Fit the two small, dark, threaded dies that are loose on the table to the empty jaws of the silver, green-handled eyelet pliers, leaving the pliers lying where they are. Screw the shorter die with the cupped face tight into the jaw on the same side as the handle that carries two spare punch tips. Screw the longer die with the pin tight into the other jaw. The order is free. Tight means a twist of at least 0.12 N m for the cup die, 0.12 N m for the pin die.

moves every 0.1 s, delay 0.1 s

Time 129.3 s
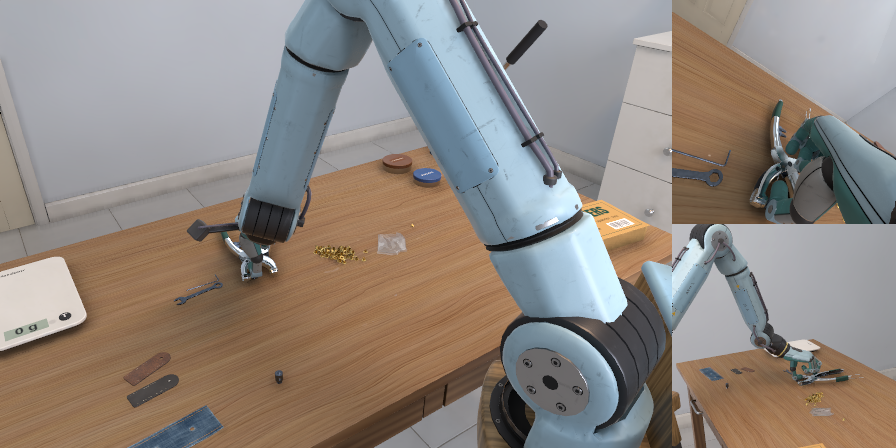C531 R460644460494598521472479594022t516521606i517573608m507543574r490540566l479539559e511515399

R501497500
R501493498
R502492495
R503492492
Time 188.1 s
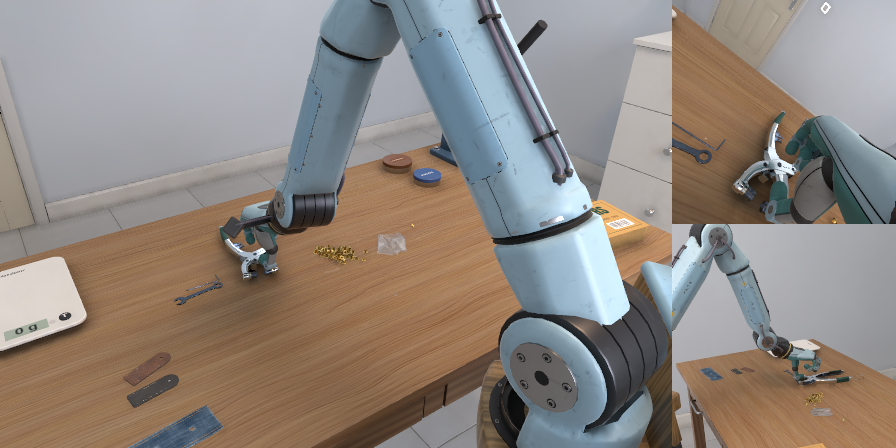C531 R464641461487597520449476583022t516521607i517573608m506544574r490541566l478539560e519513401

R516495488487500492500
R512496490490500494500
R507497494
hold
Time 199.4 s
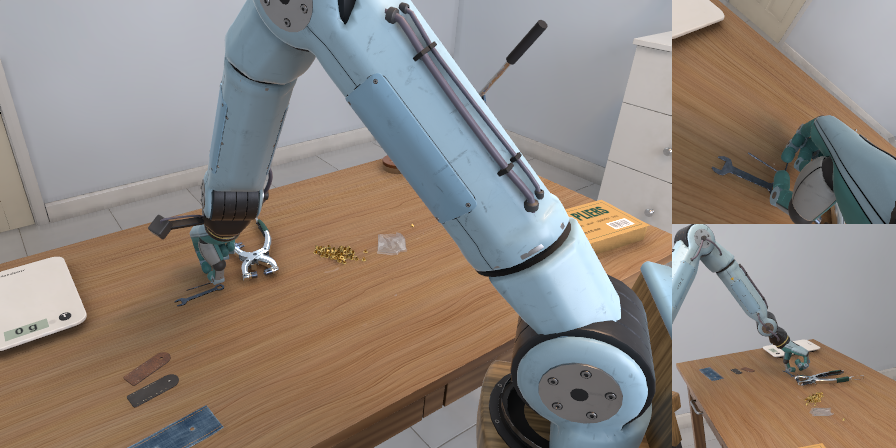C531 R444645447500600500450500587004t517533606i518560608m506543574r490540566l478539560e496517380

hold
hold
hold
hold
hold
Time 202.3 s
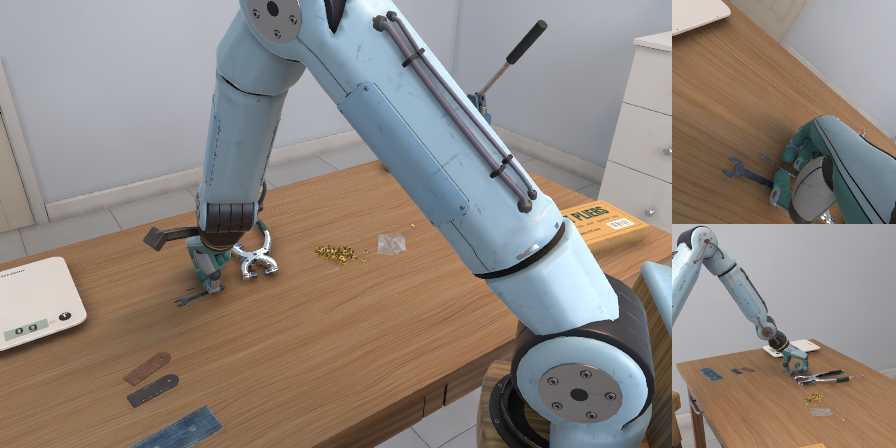C531 R443648447500600500450500587004t517533606i518561608m506544575r490540566l478539560e494519381

hold
Rt500501501i500498500
Rt500504500i501495500
Rt500504500
Rt500503500i501495500
Ri500495500
Rt500501500i500496500
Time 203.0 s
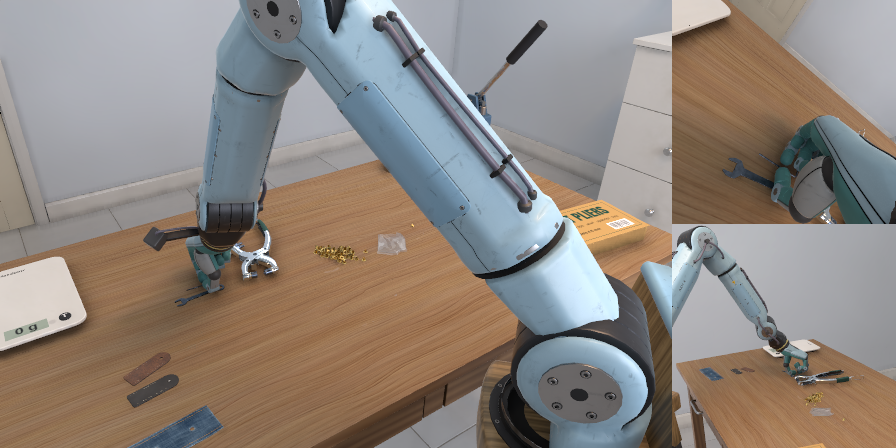C531 R443648447500600500450500587000t518537606i519556608m506543574r490540566l478539560e494519381

Rt500502500i500497500
Rt500504500i500498500
Rt500504500
Rt500500499
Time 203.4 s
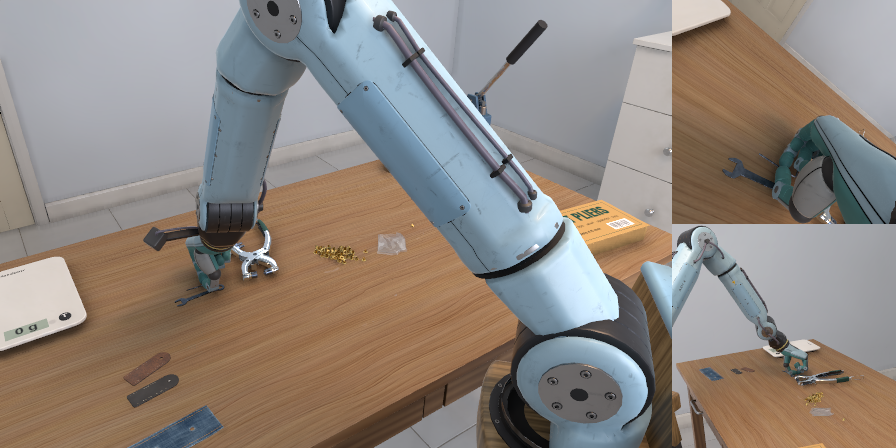C531 R443648447500600500450500587000t518539607i519552608m506543574r490540566l478539560e494519381

Rt501502498i501497499m500500498r500500498l501500498
Rt501503497i501496497m500500497r500500497l501500497
Ri501496498m500500497r500500497
Rt500504498m500500497r500500497l501500497
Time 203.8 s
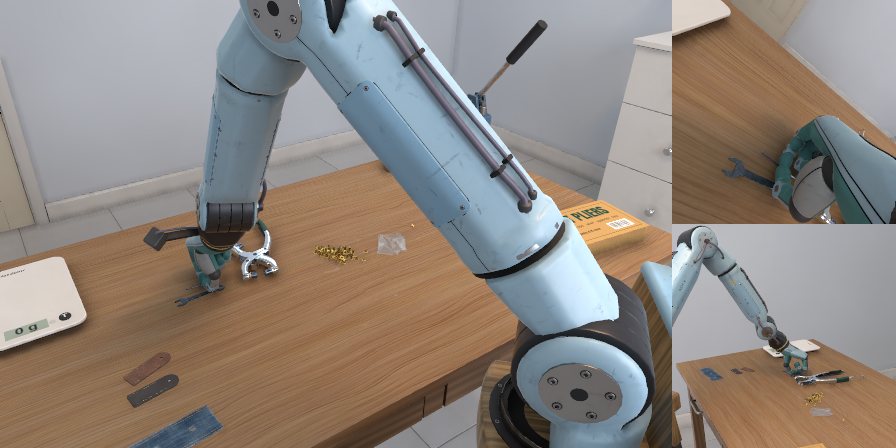C531 R443648447500600500450500587000t518539606i520551608m506543573r490540565l479539558e494519381

Rm500500497r500500497
R501496499m500500497r500500497l500500498
R500493499m500500497r500500497l500500498
R500489499
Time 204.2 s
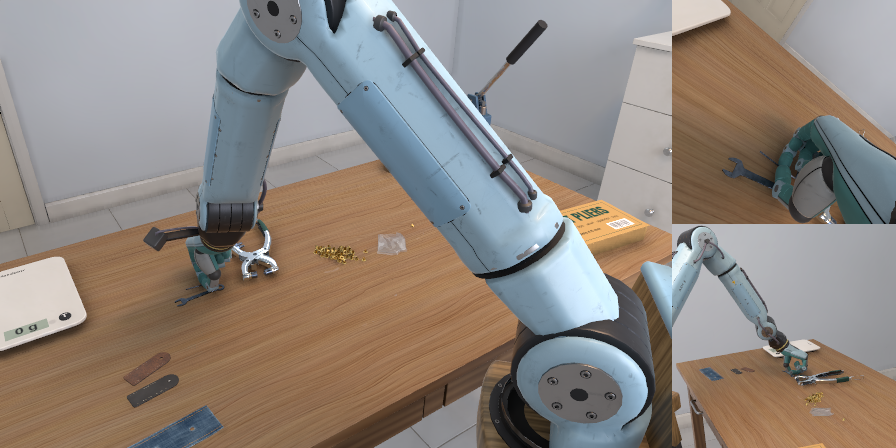C531 R443648447500600500450500587000t518539606i520551608m506544569r490540561l479539555e494519381

R500487500m500500497r500501498l500501498
R501486500
R501486500
R501488499m500501499r500501499l500501499
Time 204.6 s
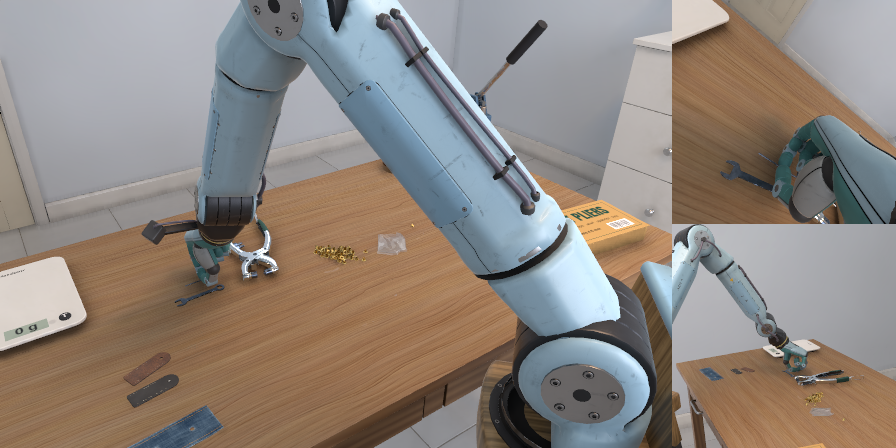C531 R443645447500600500450500587000t518540606i520551608m506544565r490541558l479540553e494518378

hold
hold
hold
hold
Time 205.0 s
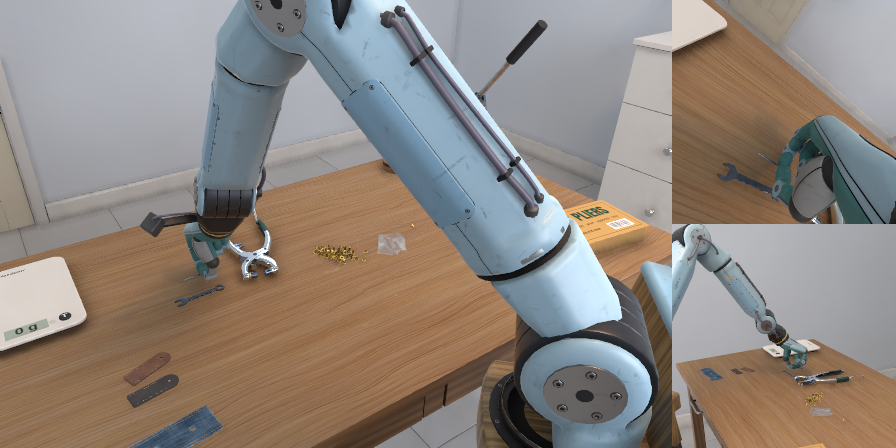C531 R443642447500600500450500587000t518540606i520551608m506545564r490542558l478541552e495517376

R502497500501497498500
R503494501502493496500
R504491502504488492500
R506488502506485490500
R506487502508483489500
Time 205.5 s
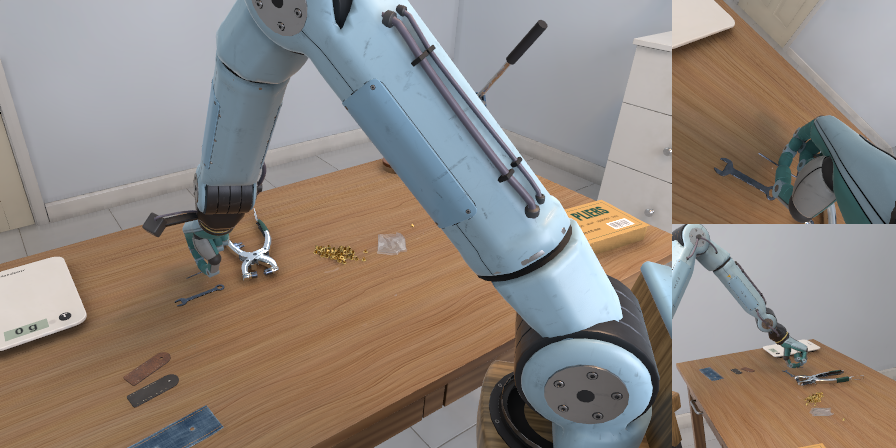C531 R444641447505600503443500582000t518540606i520551608m506545564r490542558l478541552e495516376

R507486502509482489500
R508487502510481489500
R508487502510481489500
R508487502511481490500
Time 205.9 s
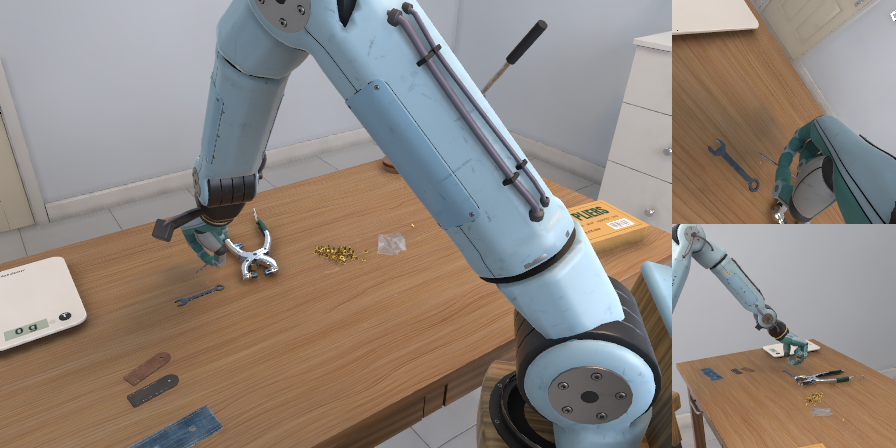C531 R446637449516598515428501569000t518540606i520551608m506545564r490542558l478541552e496515372

R508487502511481490500
R509487502512481491500
R508487502512481492500
R509489502513481493500
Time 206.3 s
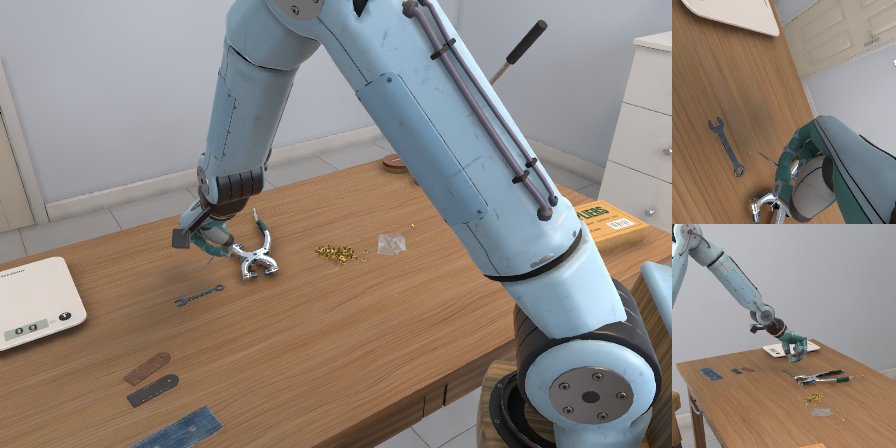C531 R449633450521593531415502553000t518540606i520551608m506545564r490542558l478541552e499512371

R509490502513481493500
R510492501513481494500
R510495501513481494500
R510497502514481495500
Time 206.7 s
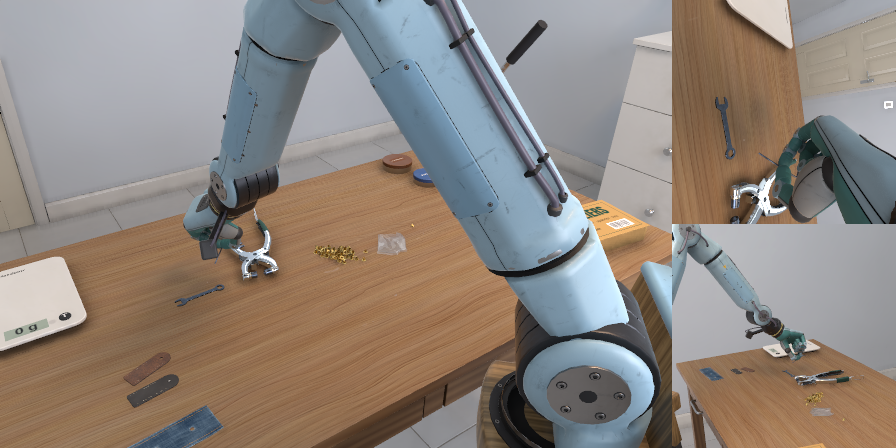C531 R452630452520585548406503534000t518540606i520551608m506545564r490542558l478541552e503510371

R510498502514480496500
R510499502515480497500
R511500502515480498500
R511501502515481499500
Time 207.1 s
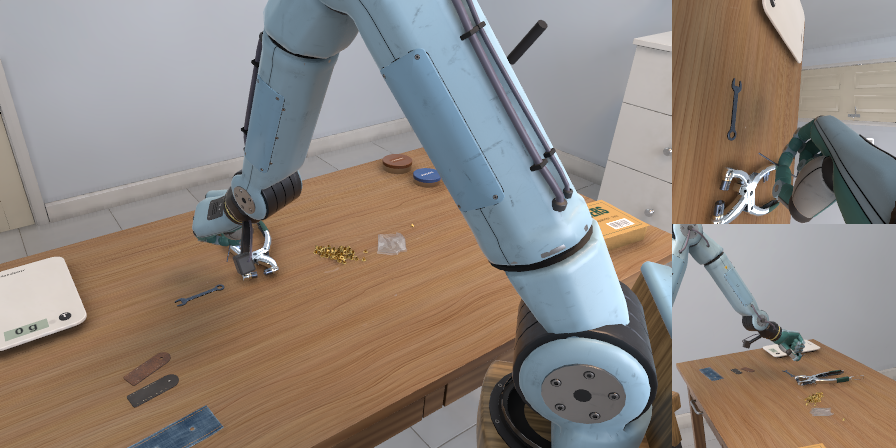C531 R454629453511575565401503513000t518540606i520551608m506545564r490542558l478541552e506508374

R511501502514481499500
R511501502514481500500
R511501502514481501500
R512501502515480501500
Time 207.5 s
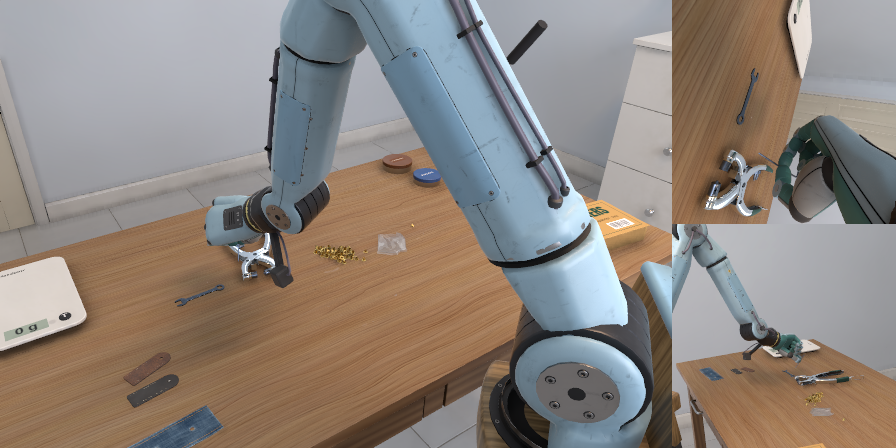C531 R457629455497564577400504492000t518540606i520551608m506545564r490542558l478541552e507509378

R512501503514481502500e499508523
R510500503512483503500e499508522
R508501502510487503500e499508519
R505500501e499506512
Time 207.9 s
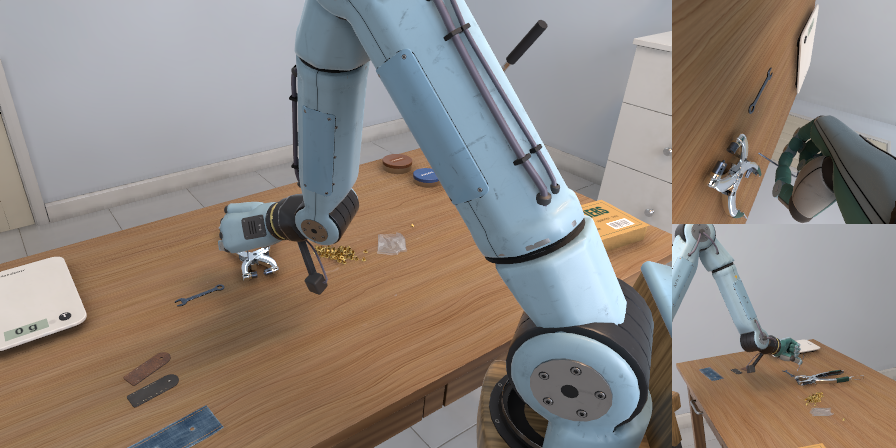C531 R460630456479551583404505473000t518540606i520551608m506545564r490542558l478541552e507511385

R503499500503496501500e500503506
hold
hold
hold
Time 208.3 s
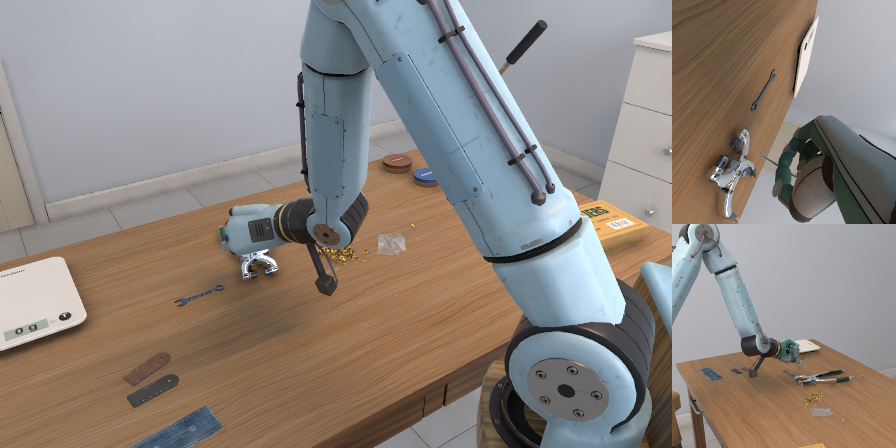C531 R460630456474548584405505468000t518540606i520551608m506545564r490542558l478541552e507513388

hold
R502502499
R502506498
R502509498501500500500
R502509498
R502509497
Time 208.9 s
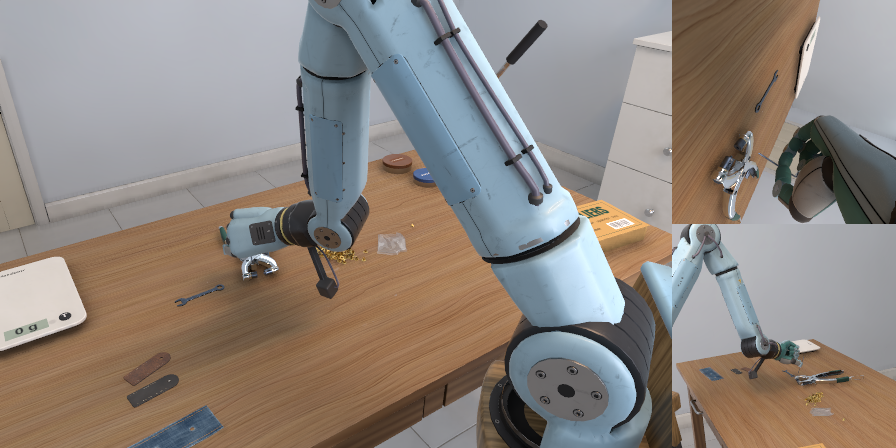C531 R460631456474548584405505468000t518540606i520551608m506545564r490542558l478541552e505514389

R502509497
R501506498500500501500
hold
R501500499
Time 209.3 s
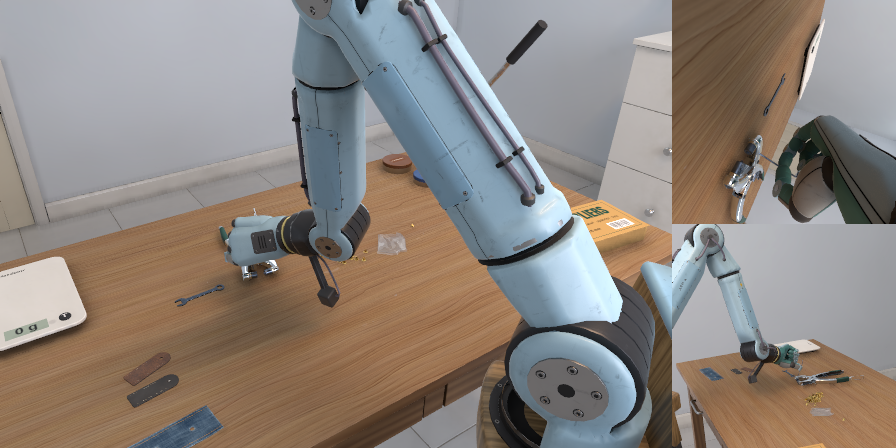C531 R461634455474547584405505468000t518540606i520551608m506545564r490542558l478541552e503516390

hold
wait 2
R501500499
hold
R501501498
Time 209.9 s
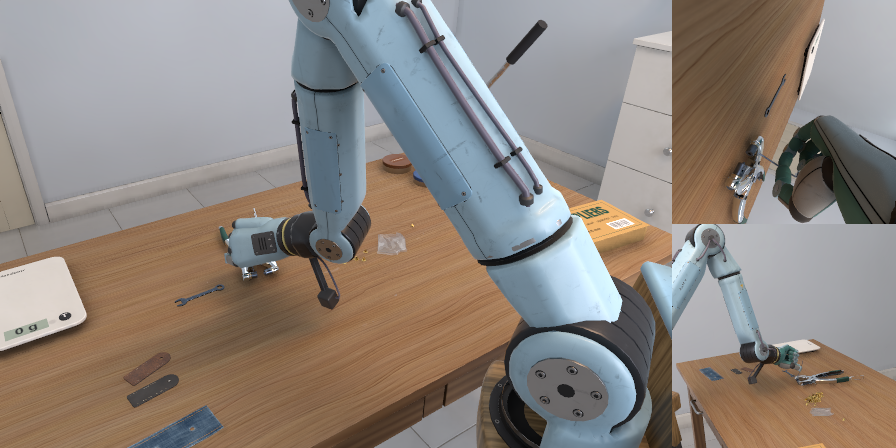C531 R461635455474547584405504468000t518540606i520551608m506545564r490542558l478541552e503517391

hold
R500501499
R500501499
R500501499
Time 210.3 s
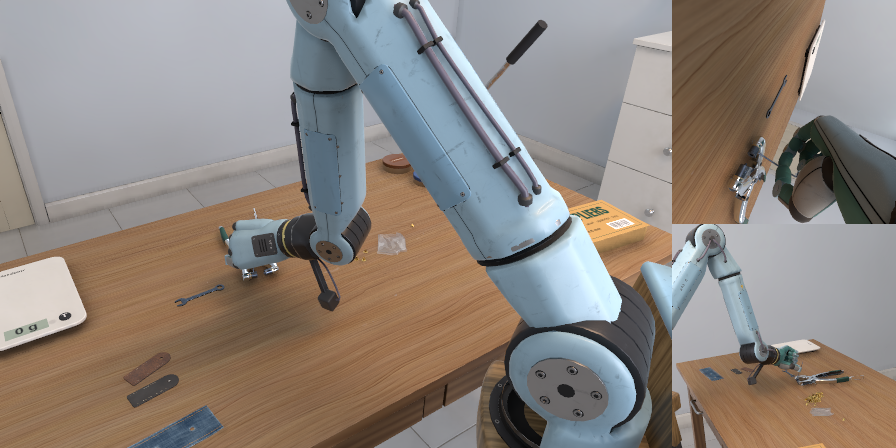C531 R461635455474547584405504468000t518540606i520551608m506545564r490542558l478541552e502517391

R501501499
hold
R501500499
hold
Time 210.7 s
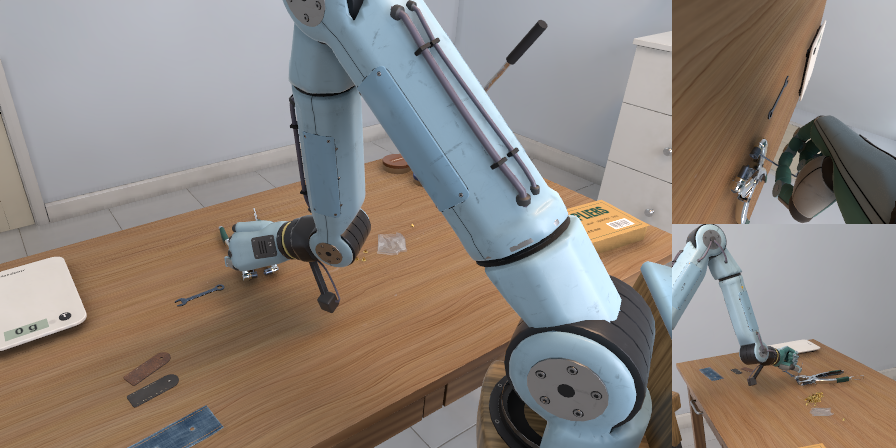C531 R461636455474547584405504468000t518540606i520551608m506545564r490542558l478541552e501518391

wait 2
R501499498
R502499497
R502498495
R502498495
